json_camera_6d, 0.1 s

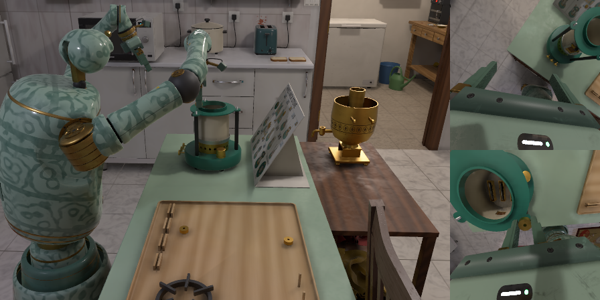R -93 -168 1468, -1 91 41, 11 41 -91, 25. L -316 -338 1634, 38 76 52, 38 38 -84, 110. Base. Camera 705, 1 -91 -41
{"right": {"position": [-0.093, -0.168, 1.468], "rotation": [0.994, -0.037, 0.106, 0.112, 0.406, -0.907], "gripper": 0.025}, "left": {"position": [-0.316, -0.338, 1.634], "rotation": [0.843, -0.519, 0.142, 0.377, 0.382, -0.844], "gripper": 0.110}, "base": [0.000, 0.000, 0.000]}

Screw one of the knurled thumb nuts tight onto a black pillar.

{"right": {"position": [-0.094, -0.167, 1.468], "rotation": [0.994, -0.037, 0.105, 0.111, 0.407, -0.907], "gripper": 0.000}, "left": {"position": [-0.316, -0.338, 1.634], "rotation": [0.843, -0.519, 0.142, 0.377, 0.382, -0.844], "gripper": 0.110}, "base": [0.000, 0.000, 0.000]}
